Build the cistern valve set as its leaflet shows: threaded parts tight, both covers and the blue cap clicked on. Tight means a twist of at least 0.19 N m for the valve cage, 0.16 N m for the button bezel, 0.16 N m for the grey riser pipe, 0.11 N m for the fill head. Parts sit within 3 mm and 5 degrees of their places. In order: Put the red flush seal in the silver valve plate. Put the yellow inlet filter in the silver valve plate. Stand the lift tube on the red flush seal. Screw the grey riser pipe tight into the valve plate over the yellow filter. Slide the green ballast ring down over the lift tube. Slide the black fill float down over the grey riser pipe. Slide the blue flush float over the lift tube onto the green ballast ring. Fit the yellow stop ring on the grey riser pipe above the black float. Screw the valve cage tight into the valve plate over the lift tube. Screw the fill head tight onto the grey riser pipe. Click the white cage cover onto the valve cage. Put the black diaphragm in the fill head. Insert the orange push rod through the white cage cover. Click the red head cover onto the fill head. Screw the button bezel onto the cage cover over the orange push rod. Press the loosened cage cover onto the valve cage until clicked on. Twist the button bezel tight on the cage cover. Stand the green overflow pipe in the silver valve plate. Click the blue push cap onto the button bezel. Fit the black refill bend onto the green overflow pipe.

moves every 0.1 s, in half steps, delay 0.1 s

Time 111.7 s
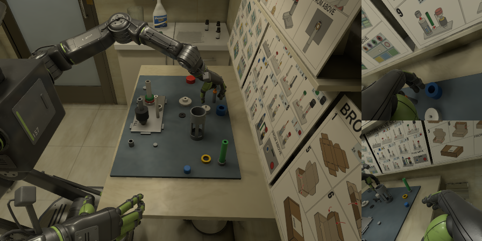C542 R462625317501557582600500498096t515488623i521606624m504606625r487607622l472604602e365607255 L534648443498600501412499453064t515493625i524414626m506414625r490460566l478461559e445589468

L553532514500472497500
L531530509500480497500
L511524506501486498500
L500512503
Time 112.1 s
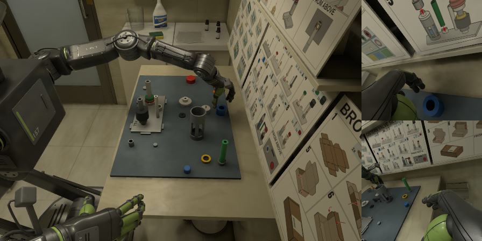C542 R462625317501557582600500498096t515488623i521606624m504606625r487607622l472604602e365607255 L542655445499600501421500439064t515493625i524414626m506414625r490460566l478461559e450597457

hold
hold
hold
L499506502t500495500i500504500m500505500
L497514500
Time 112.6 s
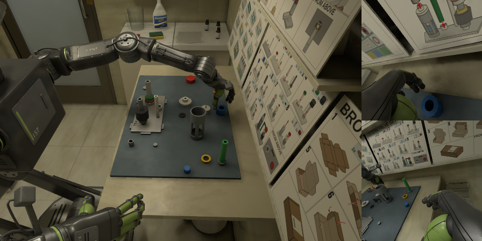C542 R462625317501557582600500498096t515488623i521606624m504606625r487607622l472604602e365607255 L542655445499600501421500438064t515493625i524414626m506414625r490460566l478461559e450598456

L497522500i500504500
L497524503t500496500i500505500m500505500
L499520502t500496500m500505500
L497512500t500496500i500505500
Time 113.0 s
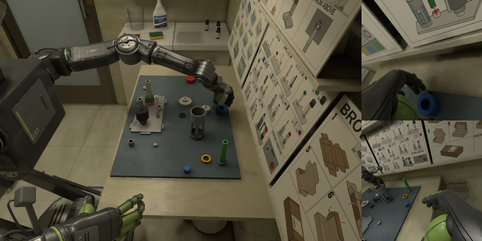C542 R462625317501557582600500498096t515488623i521606624m504606625r487607622l472604602e365607255 L542660445499600501421500438054t515488625i524419626m506419625r490460566l478461559e451600456

L497504500t500496500i500505500m500505500
Lt500496500i500506500m500504500
Lt500496500i500506500m500504500
Lt500496500i500506500m500504500
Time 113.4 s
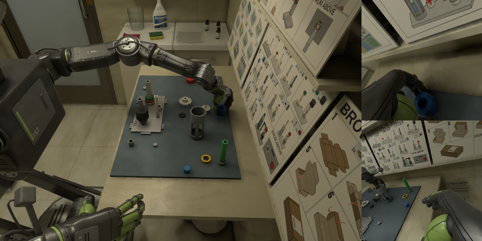C542 R462625317501557582600500498096t515488623i521606624m504606625r487607622l472604602e365607255 L542662444499600501421500438041t515483625i524426626m506426625r490460566l478461559e451601456

Lt500496500i500506500m500504500
Lt500500499i500501500m500504501
Lm500501500
Lt500494499i499504499m500501499
